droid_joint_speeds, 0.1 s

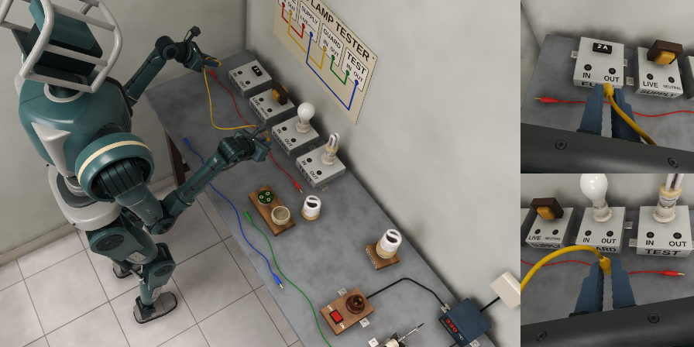R joints 8 -2 -2 119 12 -76 -14, 518 -161 186, 75 24 -62, 31 -95 0, 11. L joints 11 -3 5 115 5 -75 -10, 543 235 184, 78 -6 -63, -8 -100 0, 11. Torso joints 482. Base. Camera -22 -923 1459, 31 44 -84, 85 -52 4

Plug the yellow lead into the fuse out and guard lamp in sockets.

[0.26, -0.19, -0.23, -0.57, -0.28, 0.32, 0.11, 1.00, 0.60, -0.04, -0.09, -0.83, -0.20, -0.23, 0.11, 1.00, 0.004, 0.000, 0.000, 0.00]
